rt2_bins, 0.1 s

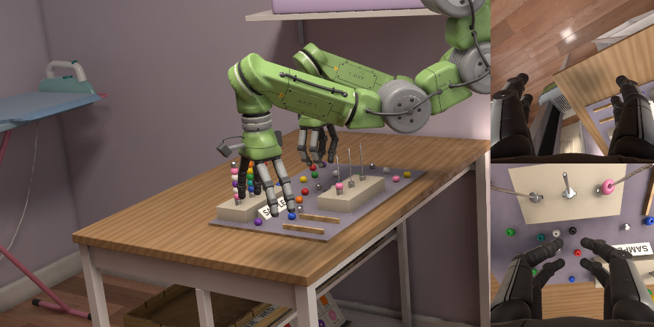R 514 -13 105, 0 0 -100, 14 99 0, 24, tips 18 -20 147, 18 20 147, -18 20 146, -18 -20 146. L 409 435 157, 0 0 -100, 84 -54 0, 126, tips 18 74 147, 18 -74 147, -18 -74 147, -18 74 147. Base. Camera -432 1773 676, 53 -80 -27, -85 -52 -11

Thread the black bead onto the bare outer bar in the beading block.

0 129 127 116 128 127 114 206 128 128 128 128 128 128 128 128 128 128 128 128 128 128 128 128 128 128 0 128 128 128 128 128 128 128 128 128 128 128 128 128 128 128
